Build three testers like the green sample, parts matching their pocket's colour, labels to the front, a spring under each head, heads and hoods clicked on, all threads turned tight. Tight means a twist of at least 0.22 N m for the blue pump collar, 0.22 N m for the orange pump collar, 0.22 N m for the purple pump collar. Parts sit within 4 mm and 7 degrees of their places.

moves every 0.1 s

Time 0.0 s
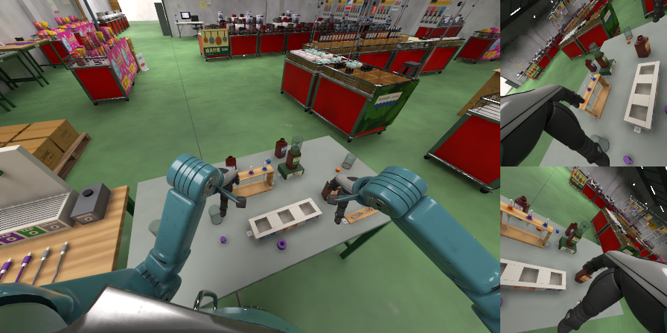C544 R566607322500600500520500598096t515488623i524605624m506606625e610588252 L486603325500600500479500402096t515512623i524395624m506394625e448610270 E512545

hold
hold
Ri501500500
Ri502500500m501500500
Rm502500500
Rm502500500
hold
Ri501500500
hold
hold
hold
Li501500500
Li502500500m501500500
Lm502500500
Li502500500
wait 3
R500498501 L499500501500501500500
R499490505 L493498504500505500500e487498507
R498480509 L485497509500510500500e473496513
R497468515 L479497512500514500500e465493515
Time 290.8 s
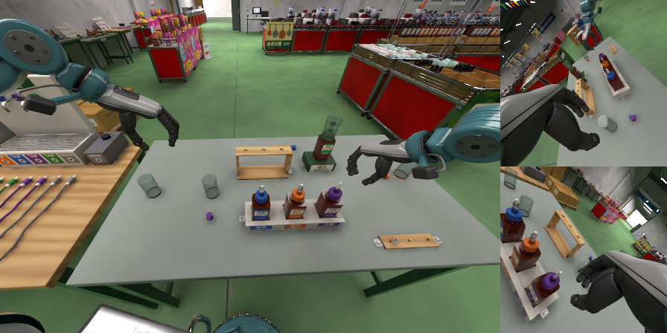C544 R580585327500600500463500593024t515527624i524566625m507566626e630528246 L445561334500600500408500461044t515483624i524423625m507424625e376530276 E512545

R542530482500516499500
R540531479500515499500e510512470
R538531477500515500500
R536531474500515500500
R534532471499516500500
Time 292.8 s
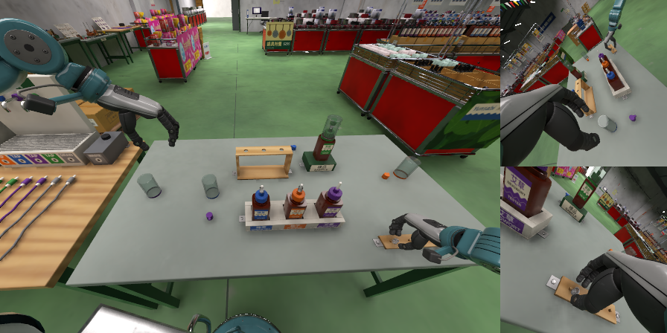C544 R614626302500600500517500599024t515527624i524566625m507566626e636543219 L445561334500600500408500461044t515483624i524423625m507424625e376530276 E512545

R500510500
R500506500
R500503500
hold
hold
Rt500503500i500498500m500496500
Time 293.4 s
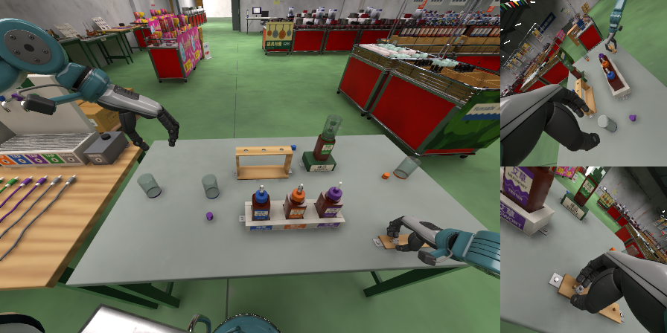C544 R614628302500600500517500599024t515527624i524566625m507566626e636544221 L445561334500600500408500461044t515483624i524423625m507424625e376530276 E512545

Rt500505500i500496500m500494500
Ri500496500
Rt500504500i500496500m500494499
Rt500504500i500495500m500494499
Rt500504500m500495500
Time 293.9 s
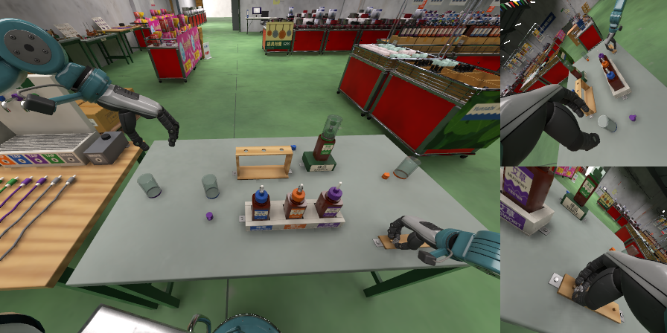C544 R614628302500600500517500599010t515534624i524560625m507557625e636544221 L445561334500600500408500461044t515483624i524423625m507424625e376530276 E512545

Rt500504500i500495500m500495500
Rt500499500i500495500m500501500
Ri500495500
Rt500503499i500499499m499498499
Rt500508498i499498499m499495499
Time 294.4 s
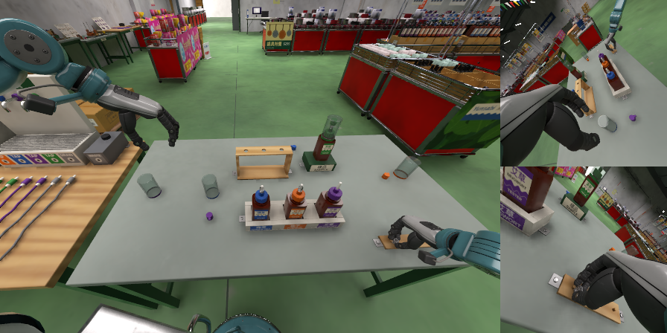C544 R614628302500600500517500599007t515534624i524556625m506556625e636544221 L445561334500600500408500461044t515483624i524423625m507424625e376530276 E512545

Rt500506499i499499499
Ri499498499m500497499
R500495500i499497499
R500488500
R500482500
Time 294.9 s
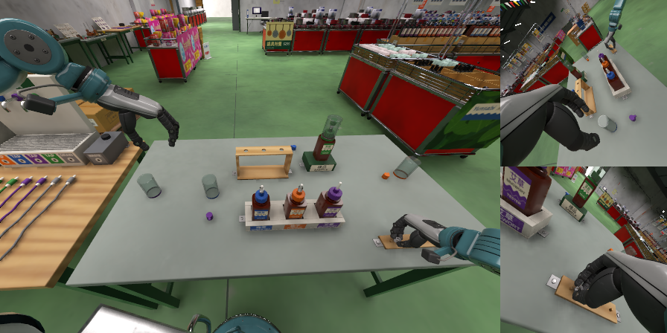C544 R614625302500600500517500599006t515535625i524556625m506555625e636543219 L445561334500600500408500461044t515483624i524423625m507424625e376530276 E512545

R499480500
R500487500
R500495500
hold
hold
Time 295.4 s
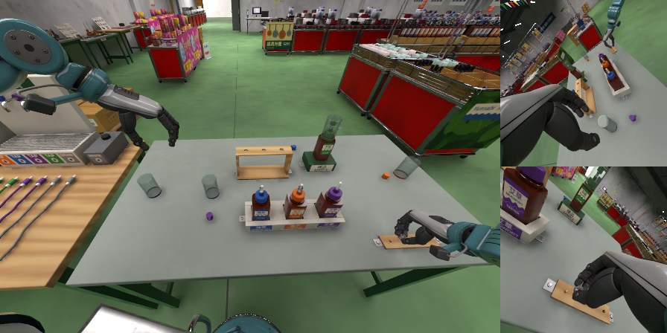C544 R614620302500600500517500599006t515535625i524556625m506555625e637542217 L445561334500600500408500461044t515483624i524423625m507424625e376530276 E512545

R498491501500496500500
R495480503500492500500
R488470506500489500500
R481464510500486500500
R474463513500484500500i500499500m500497499e501489512
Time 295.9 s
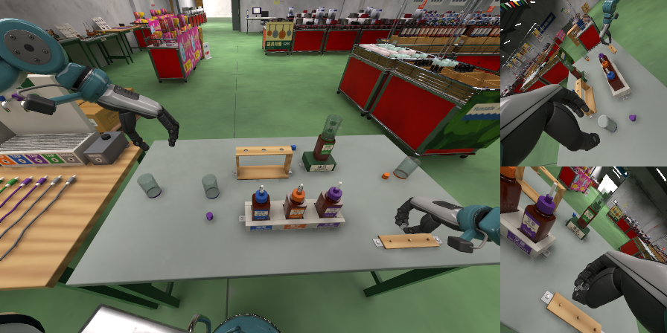C544 R607606306500600500498500600006t515535625i524556625m506555625e637540216 L445561334500600500408500461044t515483624i524423625m507424625e376530276 E512545

R469465515500483500500
R466467517500483500500
R464470518499483501500
R463473518499484501500
R462474519500484500500
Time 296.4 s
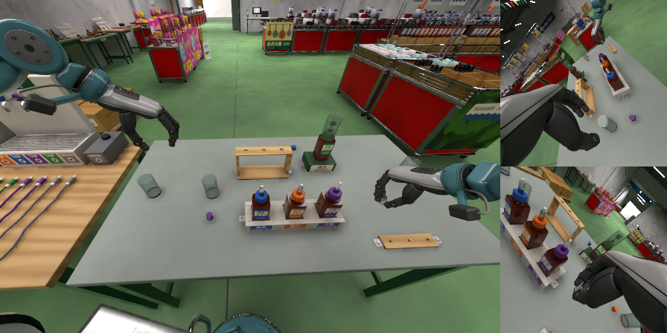C544 R588590315500600500467500594006t515535625i524556626m507555626e635533230 L445561334500600500408500461044t515483624i524423625m507424625e376530276 E512545

R461476520501483500500
R460479520500483500500e488483536
R461484519500484501500e487485534
R464488517500486501500e485488533
R474498513500490500500e489497523
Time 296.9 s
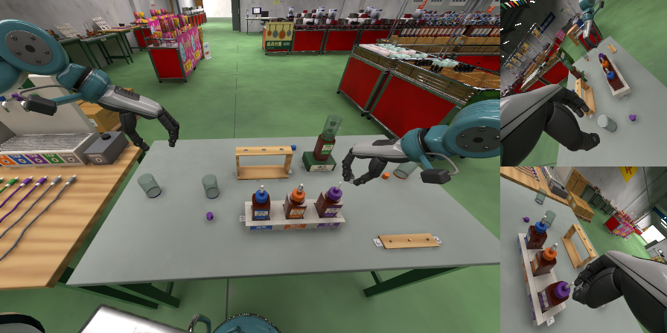C544 R568581325500600500441500581006t515535625i524556626m507555626e629526248 L445561334500600500408500461044t515483624i524423625m507424625e376530276 E512545

R484503509501493500500e492501516
R493505503
hold
hold
hold
R501503500
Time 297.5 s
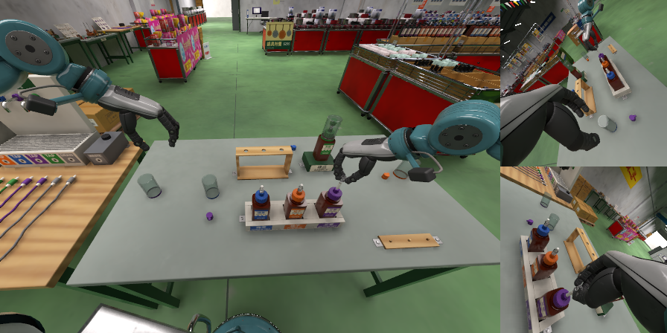C544 R565582326500600500438500578006t515535625i524556626m507555626e627526253 L445561335500600500408500461044t515483624i524423625m507424625e376530276 E512545

R501506500
R501507500
R500506500
R500508500
R500512500500499500500
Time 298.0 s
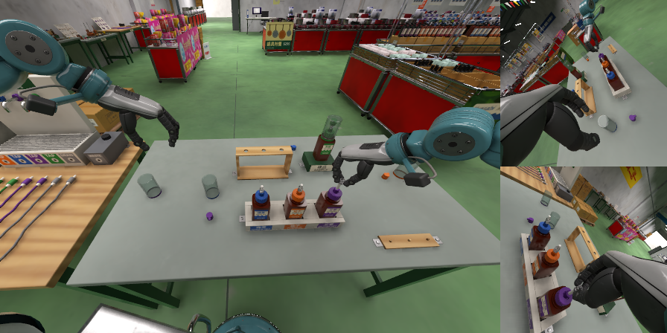C544 R565586326500600500438500578006t515535625i524556626m507555626e627528253 L445561335500600500408500461044t515483624i524423625m507424625e376530276 E512545

R500514500
R500512500t499505498m500496498
R500508500
R500505500
hold
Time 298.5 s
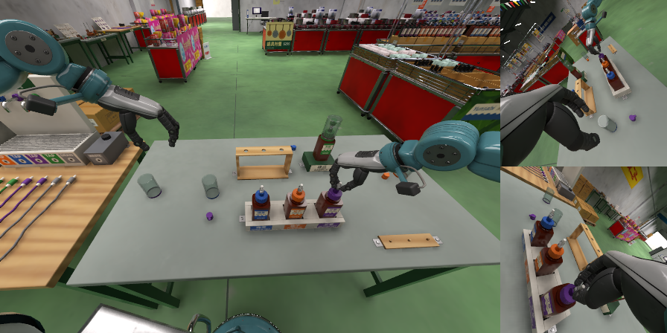C544 R565591326500600500437500578006t515535624i524556626m507554625e627530254 L445561335500600500408500461044t515483624i524423625m507424625e376530276 E512545

hold
hold
Rt500502499m500498499
Rt500500501i500499500m500499500
Rt500499500i500501500m500501500
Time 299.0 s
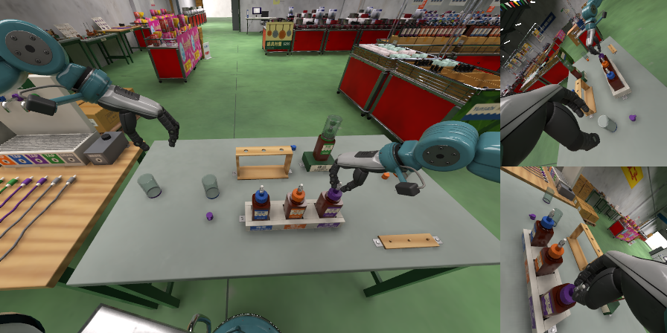C544 R565591326500600500437500578007t515534625i524556626m507555626e627530254 L445561335500600500408500461044t515483624i524423625m507424625e376530276 E512545

Rt500499500i500502500m500502500
Rt500498499i500503500m500503500
Rt500497500i500504500m500503500
Rt500494500i500508500m500510500
Rt500496500i500506500m500508500
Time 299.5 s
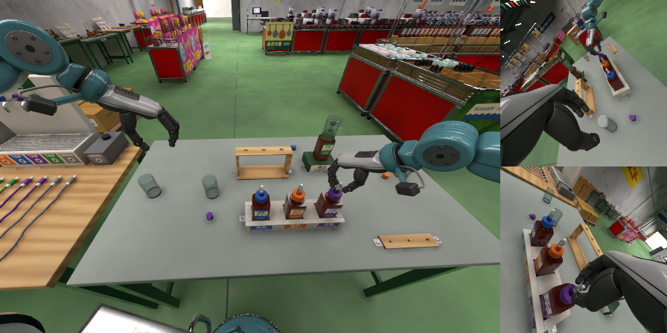C544 R565591326500600500437500578018t515529624i524563626m507562625e627530254 L445561335500600500408500461044t515483624i524423625m507424625e376530276 E512545

Rt500498500
hold
R500494500 L502505499t500495500i500505500m500505500
R500485500 L506514497500499500500
R501477499t500496500i500504500m499504500 L510525495m500505500
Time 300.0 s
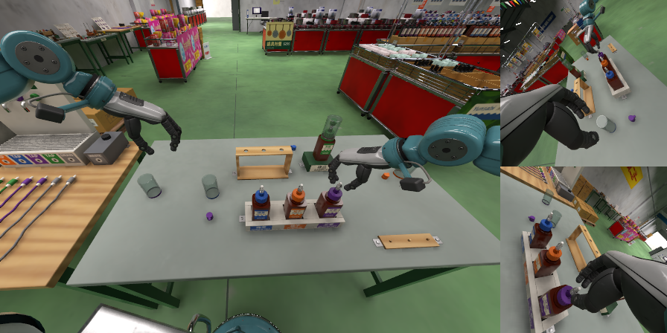C544 R565587326500600500437500578022t515528624i524565626m507565626e627529253 L447565334500600500408500460036t515479624i524428625m506428625e376531276 E512545

R503474498e502488493 L514535493500499500500i500501500m500502500
R510471493500499500500 L517542492500498500500t500490498i499505499m500505498
R520469485 L518545491500498500500t500499500i500501500m500501500
R527469479500498500500 L518546490500498500500t500491498i499505499m500505498
R531471476499497500500 L518545490500498500500t500503501i500499501m500498501e504504509
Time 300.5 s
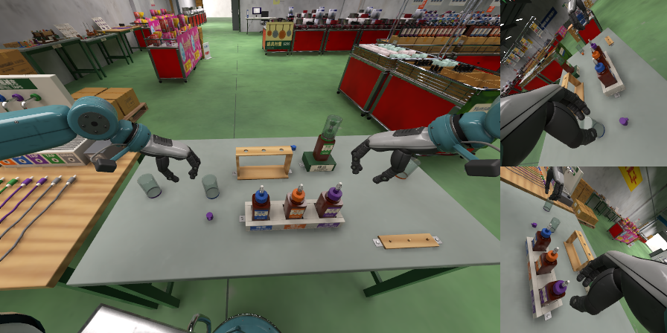C544 R575571319500600501435500576030t515524624i524569626m506569626e631526244 L456589329499600500410499457025t515472623i523432625m506433624e376535277 E512545

R534474475499497500500 L518546491500498499500e506504511
R535476474500498500500 L518546492500498499500e509506515
R535479474500498500500 L517545491500498500500e509508516
R533484475499498500500 L515543492501498500500e511509517
R527492480499498500500 L512537494501498500500t500501500
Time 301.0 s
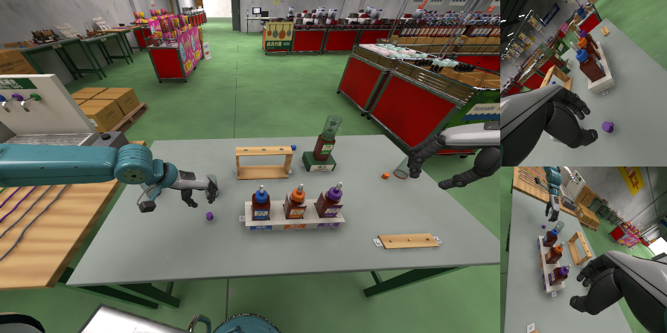C544 R593560305499600501432499574030t515524624i524569626m506569626e635528226 L465613325500600500411500453031t515476624i523430626m506430625e381538285 E512545

R519501487 L508528496
R510505493 L505518498500499500500
R504503497
L500501500
hold
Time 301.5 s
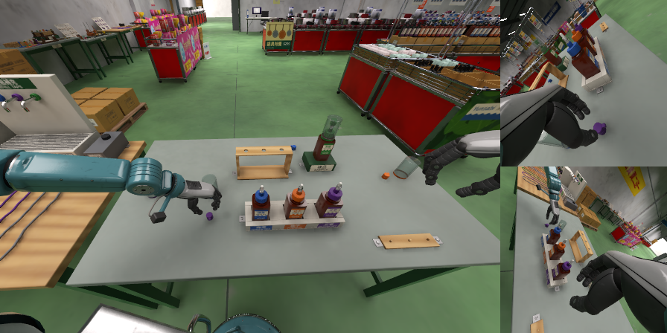C544 R597561302500600500432500573030t515524624i524569626m506569626e636531221 L467619324500600500412500452032t515477624i523430626m506430625e384542289 E512545

hold
L499504500
L499509500
L499514500
L500516500
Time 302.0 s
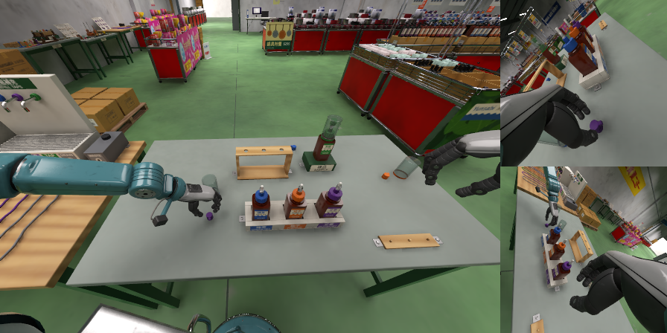C544 R597561303500600500432500573030t515524624i524569626m506569626e636531221 L466623324500600500412500452032t515477624i523430626m506430625e384543289 E512545

L500516500
L500514500
L500511500
L499507500
hold
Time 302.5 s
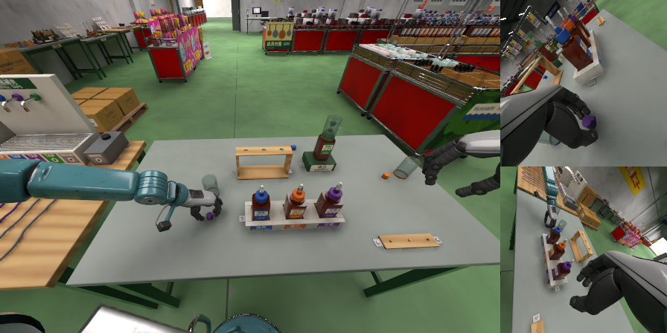C544 R597561303500600500432500573030t515524624i524569626m506569626e636531221 L466629324500600500412500452032t515477624i523430626m506430625e386546290 E512545

hold
Lt500497500i500504500m500503500
Lt500495500i500506500m500505500
Li500506500m500505500
Lt500496500i500506500m500505500
Lt500496500i500506500m500505500
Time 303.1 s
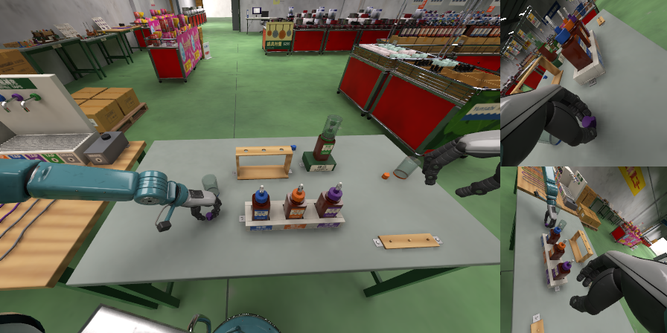C544 R597561303500600500432500573030t515524624i524569626m506569626e636531221 L466629324500600500412500452021t515472624i523436626m506435625e386546290 E512545

Lt500496500i500506500m500505500
Lt500501500i500502500m500505500
Li500501499m500505500
Lt500495499i500505499m500502499
Lt501486497i499507498m500503498
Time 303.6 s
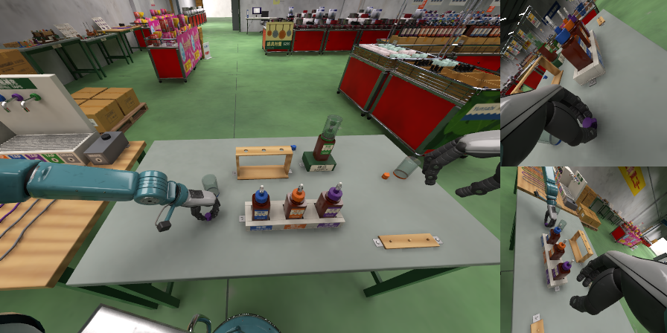C544 R597561303500600500432500573030t515524624i524569626m506569626e636531221 L466629324500600500412500452017t515472625i524440626m507441626e386546290 E512545

Lt501481495i499509497m499504497
L501495500t501483495m499506497
L501488500t502484495i498509497
L500482500m500507497
L499480500
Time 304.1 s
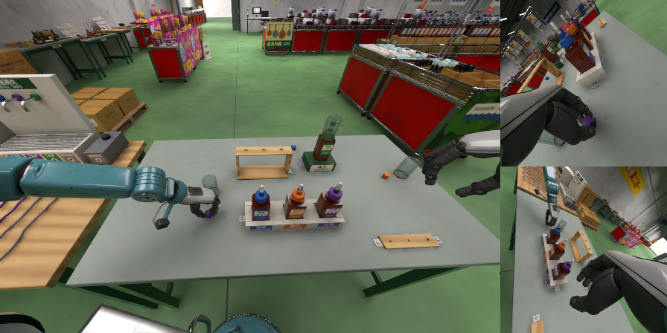C544 R597561303500600500432500573030t515524624i524569626m506569626e636531221 L466625324500600500412500452013t515469624i524441626m506440625e385544289 E512545

L500487500
hold
L501499500
hold
L501498500
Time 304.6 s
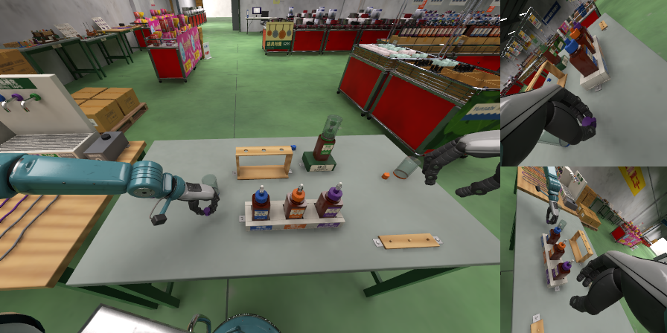C544 R597561303500600500432500573030t515524624i524569626m506569626e636531221 L466621324500600500412500452014t515469624i524441626m506440625e384543289 E512545

L502490501
L506479502500501500500
L515470506e507485509
L525464509500501500500
L533464511500502500500
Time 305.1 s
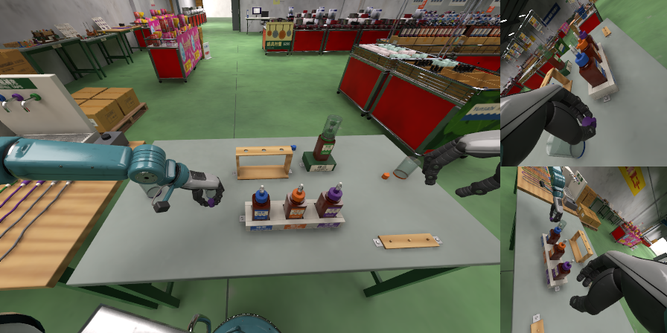C544 R597561303500600500432500573030t515524624i524569626m506569626e636531221 L473609326500600500411500453014t515469624i524441626m506440625e387538292 E512545

L539468512i498511497
L542471512500501500500
L544473511500501500500
L545475510500501500500e539483524
L546476510500502499500e540483521
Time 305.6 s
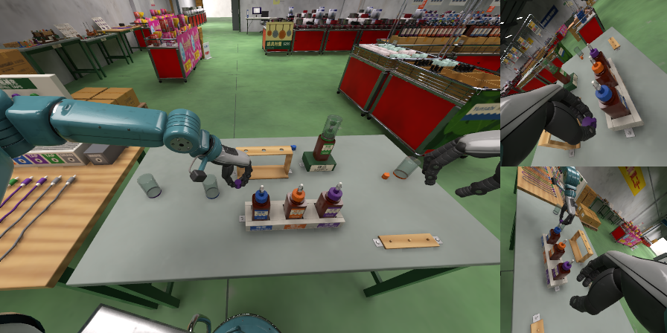C544 R597561303500600500432500573030t515524624i524569626m506569626e636531221 L493595332500600500410500456013t515469624i524441626m506440625e405529306 E512545

L547478509e541486518
L547480507501501500500
L548481505501501500500
L549482504500502500500t503483495i498511496
L550483503
